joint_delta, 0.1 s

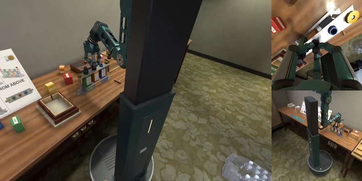R joints -5 -8 119 21 -83 145, 363 57 158, -6 -5 -100, -73 -68 8, 15, tips 0 -17 152, 12 7 153, -15 8 154. Torso joints 838. Base. Camera -463 367 634, 61 -51 -61, -57 -82 12

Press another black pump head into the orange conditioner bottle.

R502499490502510494485t500508496i487492492m515492493 B500500500
